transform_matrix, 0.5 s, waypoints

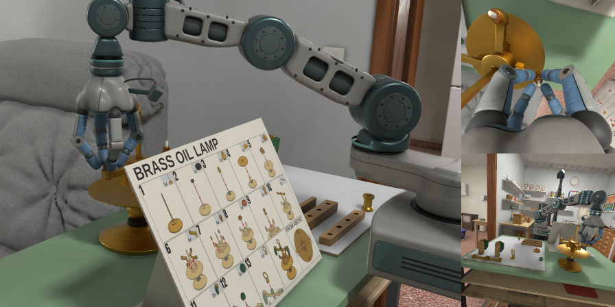R 622 310 189, 0 0 -100, 50 86 0, 22, tips 0 -20 157, 20 0 157, 0 21 157, -20 0 157. Base. Camera -136 1074 498, 52 -81 -26, -84 -55 4
matrix: -0.864 0.503 0.003 0.622 0.503 0.864 0.003 0.310 -0.001 0.004 -1.000 0.189; gripper: 0.022; thumb: 0.000 -0.020 0.157; index: 0.020 0.000 0.157; middle: 0.000 0.021 0.157; ring: -0.020 0.000 0.157
base: 0.000 0.000 0.000

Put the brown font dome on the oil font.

matrix: -0.864 0.503 0.003 0.621 0.503 0.864 0.003 0.309 -0.001 0.004 -1.000 0.220; gripper: 0.024; thumb: 0.000 -0.021 0.157; index: 0.021 0.000 0.157; middle: 0.000 0.022 0.157; ring: -0.021 0.000 0.157
